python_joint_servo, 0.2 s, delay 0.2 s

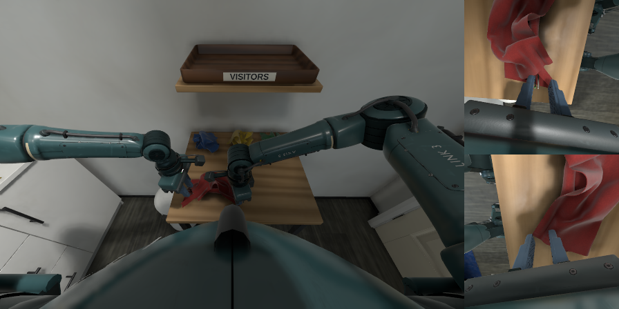R joints 86 16 -113 106 -101 68 -12, 359 -19 32, 0 0 -100, 97 25 0, 26. L joints 88 48 -111 118 81 -63 -27, 374 152 64, -1 -15 -99, -99 14 -1, 26. Torso joints 370. Base. Head 0 48. Camera 108 0 536, 67 0 -74, 0 -100 0
right.servo_j([1.498, 0.280, -1.970, 1.844, -1.764, 1.188, -0.206])
right.gripper.move(0.026)
left.servo_j([1.539, 0.836, -1.936, 2.061, 1.418, -1.101, -0.466])
left.gripper.move(0.026)
torso.move(0.370)
base.move(0.000, 0.000, 0.000)
head.move(0.001, 0.838)

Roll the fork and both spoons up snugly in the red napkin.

right.servo_j([1.485, 0.281, -1.980, 1.836, -1.780, 1.178, -0.205])
head.move(0.003, 0.836)
